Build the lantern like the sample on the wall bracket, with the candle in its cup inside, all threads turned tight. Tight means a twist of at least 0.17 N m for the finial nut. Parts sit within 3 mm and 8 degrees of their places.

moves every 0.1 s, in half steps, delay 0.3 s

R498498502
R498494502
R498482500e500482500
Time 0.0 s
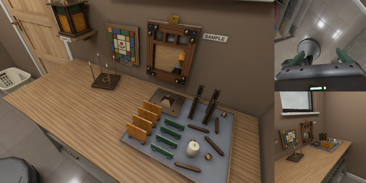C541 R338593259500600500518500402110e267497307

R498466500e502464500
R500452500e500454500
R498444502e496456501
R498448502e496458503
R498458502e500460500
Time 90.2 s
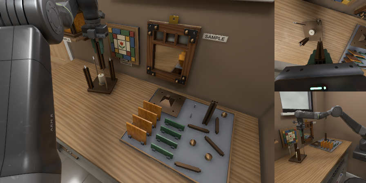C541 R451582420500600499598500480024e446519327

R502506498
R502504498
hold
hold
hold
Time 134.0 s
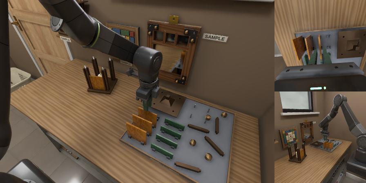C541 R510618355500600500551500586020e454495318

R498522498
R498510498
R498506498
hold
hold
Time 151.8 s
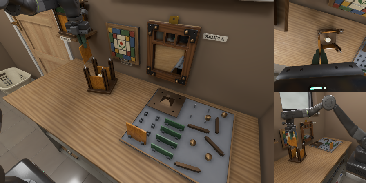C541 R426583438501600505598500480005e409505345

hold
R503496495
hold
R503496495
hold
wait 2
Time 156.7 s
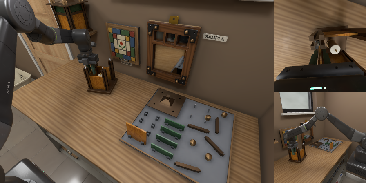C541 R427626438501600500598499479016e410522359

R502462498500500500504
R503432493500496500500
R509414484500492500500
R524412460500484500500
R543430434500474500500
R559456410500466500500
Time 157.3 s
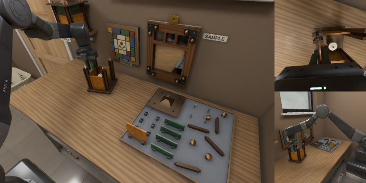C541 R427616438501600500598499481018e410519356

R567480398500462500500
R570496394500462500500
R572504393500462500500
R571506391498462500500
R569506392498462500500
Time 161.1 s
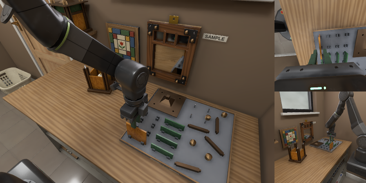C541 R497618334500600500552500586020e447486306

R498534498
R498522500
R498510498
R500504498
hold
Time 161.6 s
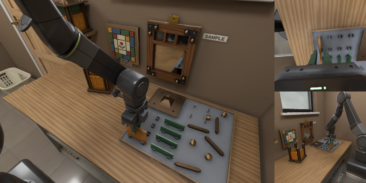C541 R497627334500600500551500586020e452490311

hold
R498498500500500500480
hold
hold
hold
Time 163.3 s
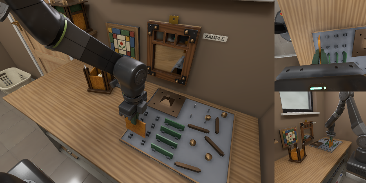C541 R496617336500600501554499584005e446485306

R450454606502542502500
R451456608504542501500
R451456608504544501500
R450456606504546501500
R450456606502546502500
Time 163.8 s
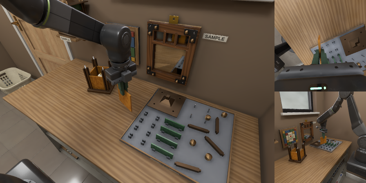C541 R485601361500600501579499562005e435483309

R450456606502546502500
R451454608504544501500
R452456606504542501500
R452456606502540502500
R452456606502538502500
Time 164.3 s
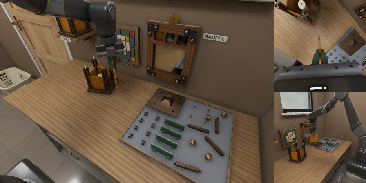C541 R472589390501600503597499524005e428487319

R452462604502536502500
R456472595504532501500
R466496574502520502500
R476516552502508502500
R489526527
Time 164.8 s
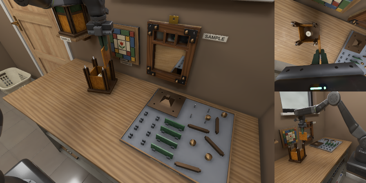C541 R457578422501600504599499485005e424496334

R497522507
hold
R501502496
hold
hold
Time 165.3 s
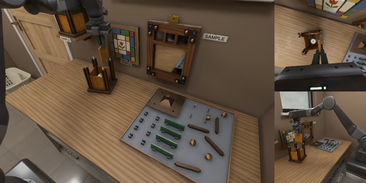C541 R453582432501600505598500479005e422504343

hold
hold
R501496496
hold
R501496496
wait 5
R502506498
R502518498500500498500
R502522498
R500520498
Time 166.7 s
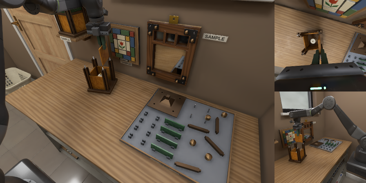C541 R453582432501600505598500479005e422504343

R502514498
R502510498
R501506496
R499502494
R499504494
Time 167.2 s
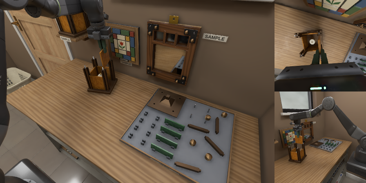C541 R453587432502600505598499479005e422505344

R499506496
R502506498
hold
hold
R499496496
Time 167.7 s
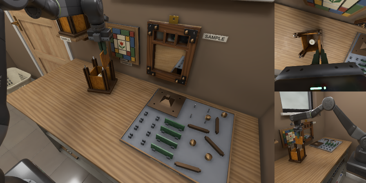C541 R453590432502600505598499479005e422505344

R499498496
R500508500496500501500
R503520504490502502500
R503532504
R502540502496500501500
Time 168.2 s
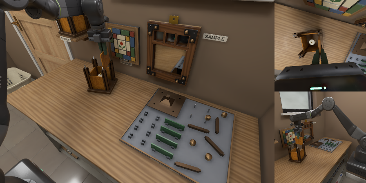C541 R453590432502600505598499479005e422505344

R502552498
R500566498
R500570498
R499570496
R501568496
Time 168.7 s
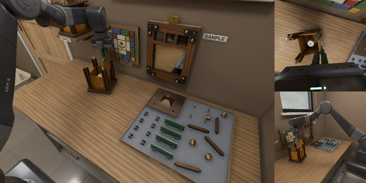C541 R454600433501600500598499479005e423512350

R502564498
R502552498
R501538496
R501522496
R500512498
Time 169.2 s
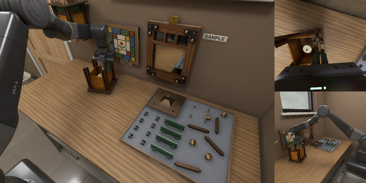C541 R454620433501600500598499479005e424519355

hold
hold
R502498498
hold
hold
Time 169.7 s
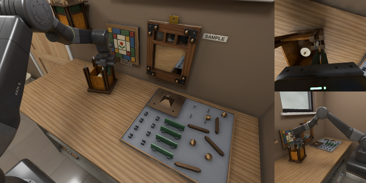C541 R454626433501600500598499478005e424521357

hold
R500498498500500500511
hold
hold
hold
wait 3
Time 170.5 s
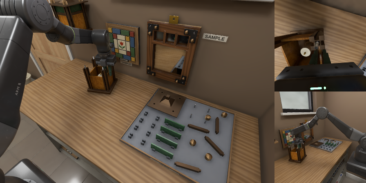C541 R454626433500600500598500479016e424522357

hold
R501482496
R501462496502500500511
R507440493502498500500
R516430487500492500500
R544444466500484500500
R570468445500478500500
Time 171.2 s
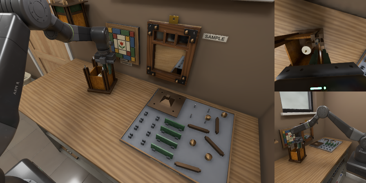C541 R454621432501600501598499479016e424520356

R591492428500472500500
R601508424500468500500
R604518421498466500500
R604520419498464500500
R602518420500462500500
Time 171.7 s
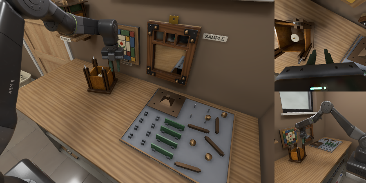C541 R470612420501600501600499498027e431510347

R602516420500462498500
R602518420500462498500
R602518422500460500500
R602520422500458500500
R602518422500458498500
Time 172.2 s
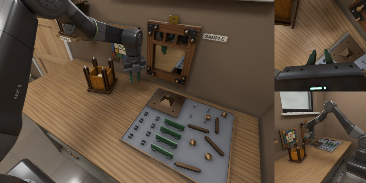C541 R495617402500600500596500528027e446508340

R602518422500460498500
R600518422500462498500
R600518422500462498500
R600518420500464500500
R602518422500466500500
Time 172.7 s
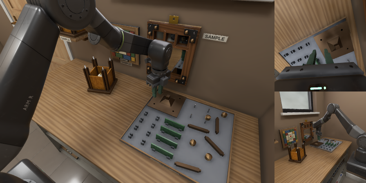C541 R526623379500600500577500564027e463512332

R602520422500468498500
R599522424500470498500
R593524428500474498500
R575532439500482498500
R556538456500490498500
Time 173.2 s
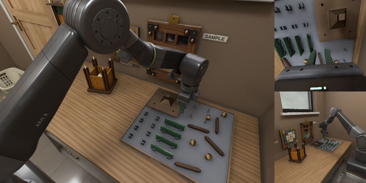C541 R554628358500600500553500585027e480520324

R530536475500494500500
R512528489500498500500
hold
R498502498
hold
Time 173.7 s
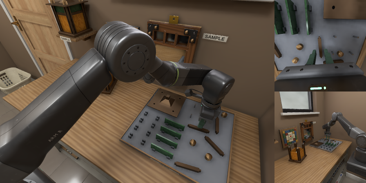C541 R570638346500600500542500591027e493533318

hold
hold
hold
R496498501
R494498501
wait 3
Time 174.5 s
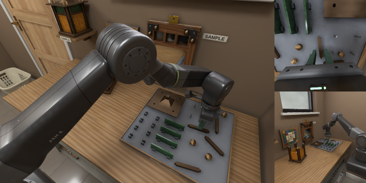C541 R570639346500600500542500591027e494534318

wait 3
R498514500
R496530501500502500500
R496536501
R498528500
R498516500
R498506498
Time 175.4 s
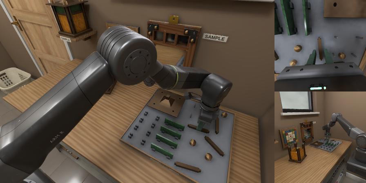C541 R569642346500600500542500591027e494536319

hold
hold
R498498500500500500473
hold
hold
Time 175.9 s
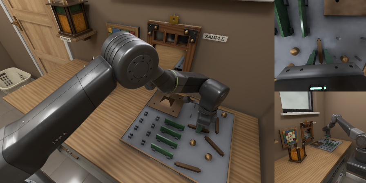C541 R569647346500600500543500590027e495539319

hold
hold
hold
hold
hold
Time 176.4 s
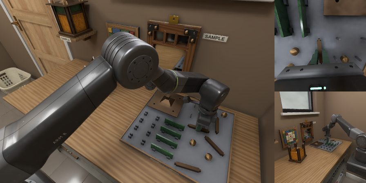C541 R569647346500600500543500590012e495539319

R496482501
R491464504
R470442521500498500500
R443432542500496500500
R421436563500496500500
R409450572500496500500
R404458577500496502500
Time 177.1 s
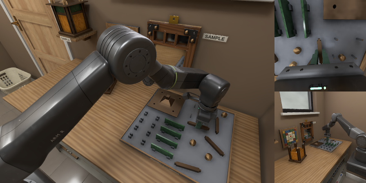C541 R568642347500600500543500590012e492534320

R402462579500496502500
R400464580500494502500
R400464580500494502500
R400462578500494502500
R400462578500494502500
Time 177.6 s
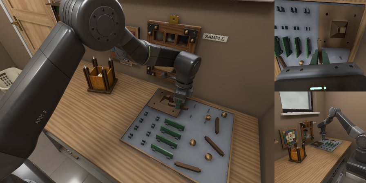C541 R544627367499600500539500592012e476519327

R402462578500494502500
R402464578500496502500
R402464579502496502500
R402464578502494502500
R402464578500494502500
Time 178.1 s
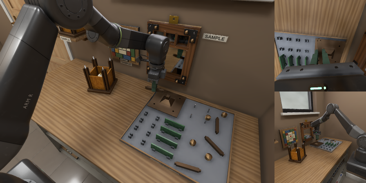C541 R517618389498600500533501594012e459511335

R402464578500494502500
R402464579500494502500
R402462578501494504500
R402464578501494504500
R404464577502496502500
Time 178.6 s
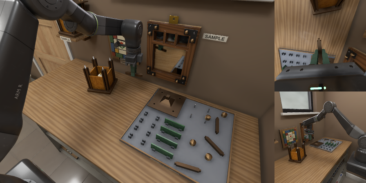C541 R491609410497600501529500596012e444509342

R404464577502496500500
R403464575500496502500
R405470575500496502500
R411478572502496502500
R428500558
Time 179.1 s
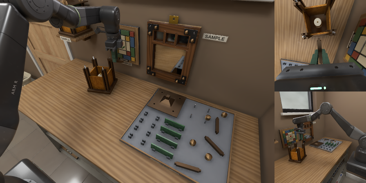C541 R465599432496600501524500597012e430513350

R449520539
R473528520
R491524504
R502512498
hold
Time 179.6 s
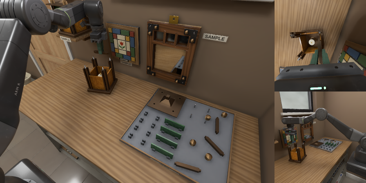C541 R444597449495600501522500598012e420525360

hold
hold
R501498496
hold
hold
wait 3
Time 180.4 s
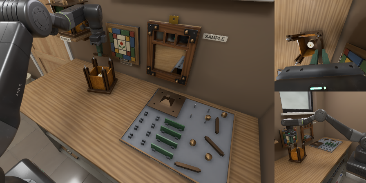C541 R443601450495600501522500598012e420526361

hold
R503498495
hold
R503498495
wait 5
R499508496
R497518496
R498522498
R500518498
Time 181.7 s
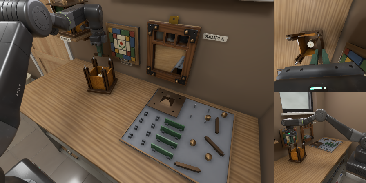C541 R443601449495600501522500598012e420526360

R501516496
R501510496
R504504497
R504502497
R504504497
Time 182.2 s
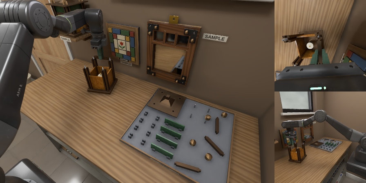C541 R443606449495600501522500598012e420527361

R502508498
hold
hold
hold
R499508496499500496500
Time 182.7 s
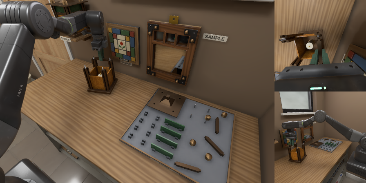C541 R443608449495600501522500598012e420528362

R499520496498500492500
R500532498498500492500
R500538498
R501536496500500498500
R501528496
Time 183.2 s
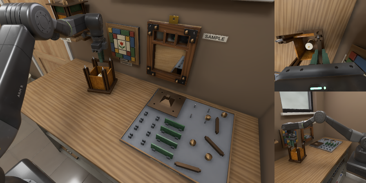C541 R443612449498600501522500598012e419529362

R500516498
R500510498
hold
hold
hold
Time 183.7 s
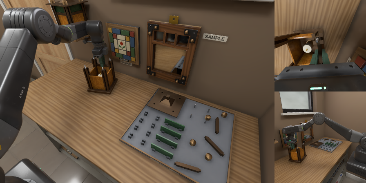C541 R443620449500600500522500598012e419532364

hold
R502500498500500500511
hold
hold
hold
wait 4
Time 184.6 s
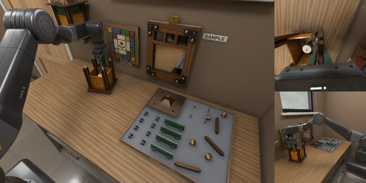C541 R443620449500600500522500598023e419533364

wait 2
R499480496
R501460494500500500504
R507432486
R519416472
R541430442
R560458414500502500500
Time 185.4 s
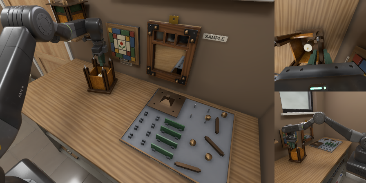C541 R443616449500600500522500598023e419531363

R573488397
R575506390500502500500
R577518390500502500500
R577520390
R575522390498502500500
